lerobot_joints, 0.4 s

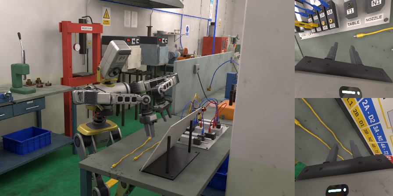R joints 102 18 -98 83 95 -77 -21, 515 -23 99, 18 10 -98, 98 -8 17, 38. L joints 119 56 -113 131 87 -99 66, 358 274 108, 16 38 -91, -5 -92 -39, 38. Torso joints 354. Base. Camera 1669 -1091 672, -73 65 -22, 66 75 4
{"right_j1.pos": 101.8, "right_j2.pos": 17.8, "right_j3.pos": -98.2, "right_j4.pos": 82.7, "right_j5.pos": 95.2, "right_j6.pos": -77.3, "right_j7.pos": -21.0, "right_grip.pos": 34, "left_j1.pos": 118.9, "left_j2.pos": 55.8, "left_j3.pos": -112.9, "left_j4.pos": 131.2, "left_j5.pos": 86.8, "left_j6.pos": -99.3, "left_j7.pos": 66.1, "left_grip.pos": 34, "t1.pos": 354.4, "forward.pos": 0.0, "left.pos": 0.0, "turn_left.pos": 0.0}

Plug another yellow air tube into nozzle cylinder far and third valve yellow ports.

{"right_j1.pos": 104.7, "right_j2.pos": 20.5, "right_j3.pos": -103.7, "right_j4.pos": 82.1, "right_j5.pos": 93.4, "right_j6.pos": -83.8, "right_j7.pos": -31.3, "right_grip.pos": 34, "left_j1.pos": 114.8, "left_j2.pos": 42.3, "left_j3.pos": -110.8, "left_j4.pos": 121.5, "left_j5.pos": 96.3, "left_j6.pos": -101.1, "left_j7.pos": 55.5, "left_grip.pos": 34, "t1.pos": 354.1, "forward.pos": 0.1, "left.pos": 0.0, "turn_left.pos": 0.0}
